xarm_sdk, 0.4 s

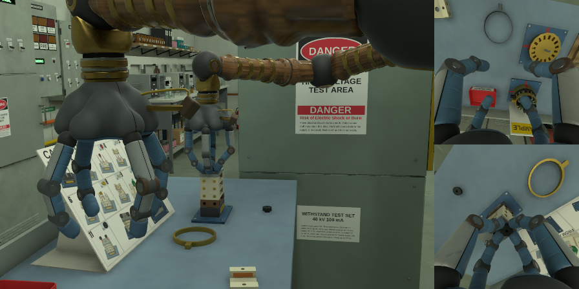R 712 -114 995, 0 0 -100, 95 31 -1, 21, tips 0 -19 178, 20 -1 178, 0 21 177, -20 -1 178. L 539 541 1079, 0 0 -100, -93 37 0, 99, tips 0 59 179, 60 0 179, 0 -59 179, -59 0 179. Camera 154 1022 1274, 42 -89 -17, -91 -42 -2
right.set_servo_cartesian([712.4, -113.7, 994.7, -179.7, 0.2, 108.0])
right.set_gripper_position(91)
right.move_thumb(0.0, -19.4, 177.6)
right.move_index(20.3, -0.9, 177.7)
right.move_middle(-0.3, 21.0, 177.4)
right.move_ring(-20.2, -0.7, 178.2)
left.set_servo_cartesian([538.9, 541.1, 1078.7, 179.9, -0.1, -112.0])
left.set_gripper_position(431)
left.move_thumb(0.0, 59.2, 179.0)
left.move_index(59.7, 0.0, 178.9)
left.move_middle(0.0, -59.4, 179.0)
left.move_ring(-59.2, 0.0, 178.9)

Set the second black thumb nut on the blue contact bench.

right.set_servo_cartesian([713.7, -112.7, 996.0, -179.7, 0.0, 152.0])
right.set_gripper_position(26)
right.move_thumb(0.0, -7.6, 171.2)
right.move_index(3.0, 0.4, 168.5)
right.move_middle(0.1, 3.9, 167.6)
right.move_ring(-0.4, 0.1, 166.9)
left.set_servo_cartesian([538.9, 541.1, 1079.0, 179.9, -0.1, -112.0])
left.set_gripper_position(433)
left.move_thumb(0.0, 59.5, 179.1)
left.move_index(60.1, 0.0, 179.0)
left.move_middle(0.0, -59.8, 179.0)
left.move_ring(-59.5, 0.0, 179.0)
